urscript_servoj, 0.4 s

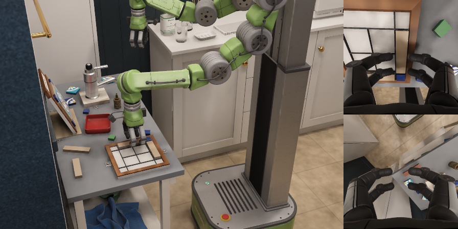R joints 20 -31 83 62 118 150 36, 422 -322 175, 0 0 -100, 47 88 0, 30, tips 18 -23 130, 18 23 131, -18 23 131, -18 -23 131. L joints -1 12 30 52 142 116 -123, 564 187 27, 0 0 -100, 7 -100 0, 31, tips 18 23 130, 18 -23 131, -18 -23 131, -18 23 131. Torso joints 770. Base. Camera 812 1578 1049, -23 -81 -54, -96 28 -1
servoj([0.3493, -0.5474, 1.4548, 1.0754, 2.0589, 2.6188, 0.6250]) # right
rq_move(195) # right
set_thumb([0.018, -0.023, 0.130]) # right
set_index([0.018, 0.023, 0.131]) # right
set_middle([-0.018, 0.023, 0.131]) # right
set_ring([-0.018, -0.023, 0.131]) # right
servoj([-0.0213, 0.2153, 0.5189, 0.9142, 2.4698, 2.0211, -2.1484]) # left
rq_move(193) # left
set_thumb([0.018, 0.023, 0.130]) # left
set_index([0.018, -0.023, 0.131]) # left
set_middle([-0.018, -0.023, 0.131]) # left
set_ring([-0.018, 0.023, 0.131]) # left
set_torso([0.770])
set_base([0.000, 0.000, 0.0000])

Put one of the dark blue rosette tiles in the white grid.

servoj([0.3498, -0.5466, 1.4545, 1.0747, 2.0591, 2.6186, 0.6247]) # right
set_index([0.018, 0.023, 0.130]) # right
set_middle([-0.018, 0.023, 0.130]) # right
servoj([-0.1416, 0.1537, 0.6169, 0.9584, 2.3959, 2.1501, -2.2148]) # left
rq_move(159) # left
set_thumb([0.018, 0.032, 0.130]) # left
set_index([0.018, -0.032, 0.131]) # left
set_middle([-0.018, -0.032, 0.131]) # left
set_ring([-0.018, 0.032, 0.131]) # left
